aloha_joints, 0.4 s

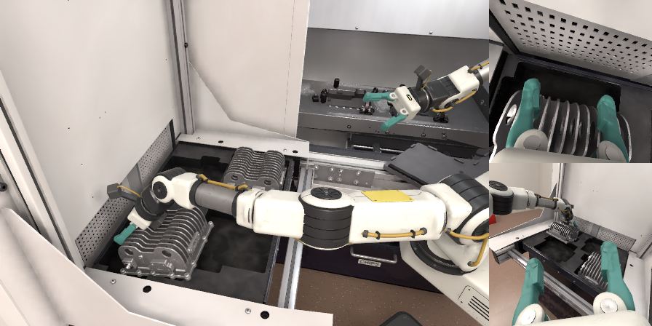R joints 70 35 99 140 103 34 3, 347 102 1156, 22 97 -9, 89 -16 42, 72. L joints 75 83 72 51 90 -43 27, 515 690 942, 46 46 -76, 70 -71 -1, 72. Torso joints 658. Camera -132 776 1564, 68 -43 -59, -53 -85 0
[1.306, 1.442, 1.249, 0.886, 1.571, -0.751, 0.466, 1.00, 1.230, 0.609, 1.732, 2.442, 1.789, 0.593, 0.044, 1.00, 0.658]

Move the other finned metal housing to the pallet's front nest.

[1.482, 1.345, 1.211, 1.219, 1.497, -0.715, 0.652, 1.00, 1.234, 0.609, 1.735, 2.444, 1.789, 0.592, 0.045, 1.00, 0.658]
